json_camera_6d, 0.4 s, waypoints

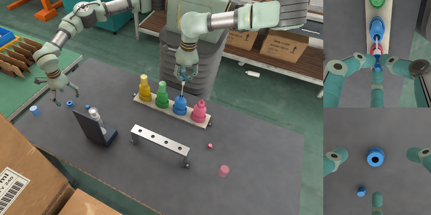R -486 -57 1049, -1 62 79, 37 -73 58, 90, tips 0 -53 147, 46 26 147, -46 27 147. L 95 -131 879, -2 62 79, -8 -78 62, 8, tips 0 12 146, 10 -5 146, -11 -6 145. Base. Camera 861, 1 -62 -79
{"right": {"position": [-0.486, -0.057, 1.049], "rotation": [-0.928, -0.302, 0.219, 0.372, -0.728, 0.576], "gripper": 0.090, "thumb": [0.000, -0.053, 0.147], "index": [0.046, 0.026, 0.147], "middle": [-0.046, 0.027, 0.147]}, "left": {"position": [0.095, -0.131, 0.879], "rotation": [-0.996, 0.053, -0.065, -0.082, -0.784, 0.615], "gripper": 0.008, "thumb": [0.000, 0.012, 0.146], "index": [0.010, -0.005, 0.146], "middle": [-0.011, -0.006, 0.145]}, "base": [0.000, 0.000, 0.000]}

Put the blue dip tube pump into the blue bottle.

{"right": {"position": [-0.485, -0.057, 1.049], "rotation": [-0.928, -0.303, 0.217, 0.372, -0.728, 0.576], "gripper": 0.091, "thumb": [0.000, -0.053, 0.147], "index": [0.046, 0.026, 0.147], "middle": [-0.046, 0.027, 0.147]}, "left": {"position": [0.092, -0.086, 0.937], "rotation": [-0.997, 0.051, -0.059, -0.076, -0.782, 0.618], "gripper": 0.000, "thumb": [0.000, 0.008, 0.144], "index": [0.005, -0.002, 0.143], "middle": [-0.007, -0.003, 0.143]}, "base": [0.000, 0.000, 0.001]}
